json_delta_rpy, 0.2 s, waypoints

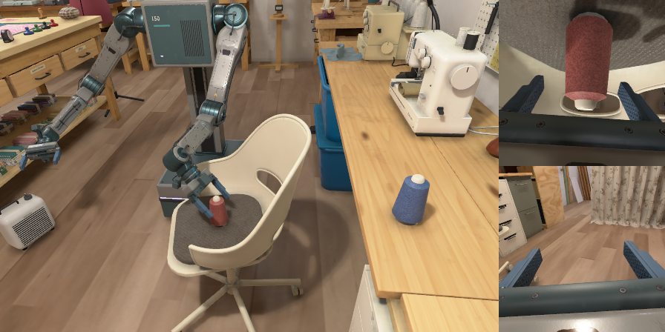R 574 -513 595, 91 41 -7, 41 -91 2, 110. L 717 244 555, 24 67 -71, -94 34 0, 100. Camera 1533 484 1275, -82 -13 -56, -12 99 -4

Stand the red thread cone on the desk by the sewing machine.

{"right": {"position": {"x": 0.0, "y": -0.1, "z": -0.1}, "rotation": {"roll": -0.1, "pitch": -0.1, "yaw": 0.0}}, "left": {"position": {"x": 2.2, "y": 12.8, "z": -29.2}, "rotation": {"roll": -0.2, "pitch": -0.1, "yaw": -0.1}}}
